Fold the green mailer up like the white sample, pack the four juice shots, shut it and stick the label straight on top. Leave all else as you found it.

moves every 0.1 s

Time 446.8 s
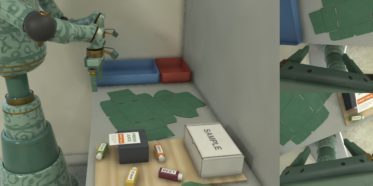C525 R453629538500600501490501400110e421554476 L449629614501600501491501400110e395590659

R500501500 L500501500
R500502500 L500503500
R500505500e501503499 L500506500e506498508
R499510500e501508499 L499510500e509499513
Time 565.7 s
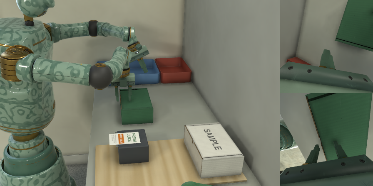C525 R479661569500600500600500507047e461604498 L509644615542589483409540487000e435600676

R508466485501500494500e499479481
R516464470502499488500 L499500500
R523472457504498482500
R526482450504498480500
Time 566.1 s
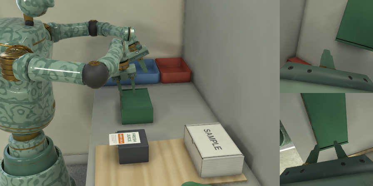C525 R486647555520598504598480508047e459598485 L509644615542589483409540487000e435599676

R527487447504498478500
R526487447504498478500
R521487445505498477500
R516488443505498477500
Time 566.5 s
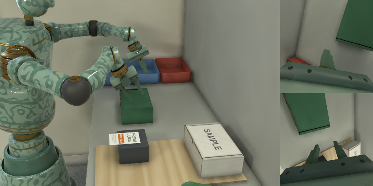C525 R495642532550586511586449509047e446602460 L509644615542589483409540487000e435599676

R509490442504498477500
R504491441504498477500
R497492442505499477500
R492493442505499477500
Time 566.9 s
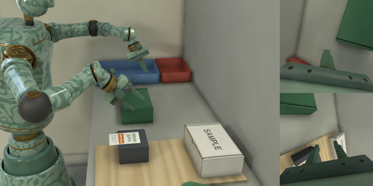C525 R495638507575564517564423506047e420604438 L509644615542589483409540487000e435599676

R490493442505498477500
R489493444504498478500
R489494452503498481500
R490495463503498485500
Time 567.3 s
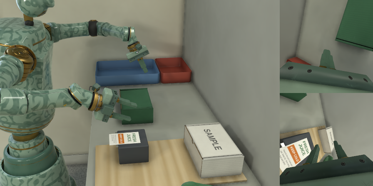C525 R490635485590539521539408504047e390594429 L509644615542589483409540487000e435599676

R494498479502498491500
hold
hold
hold
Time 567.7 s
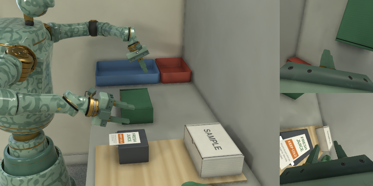C525 R489634482591534523534406503047e384591429 L509644615542589483409540487000e435599676

R500501500 B499500500
B491500500
B476500500
B460500500
